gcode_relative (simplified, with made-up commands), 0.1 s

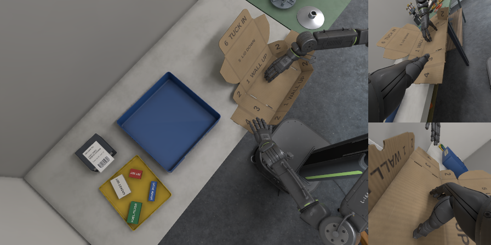R 453 -11 852, 1 4 -100, 22 98 4, 81, tips 13 -11 103, 18 89 104, 3 90 105, -11 91 102, -24 87 86. L 328 312 898, 3 -2 -100, -67 74 -3, 25, tips 49 -86 63, 22 -120 82, 3 -128 87, -14 -118 85, -33 -102 74. Base. Camera 438 705 1986, 17 -20 -96, -76 -65 1

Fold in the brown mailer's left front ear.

T1 G91 G1 X0.0 Y-0.4 Z0.0 A0.0 B0.0 C0.0 S73.2
T1 M100 (thumb) 0.1 -1.0 0.0
T2 G91 G1 X-6.9 Y-2.5 Z-1.1 A0.0 B0.0 C0.5 S25.2
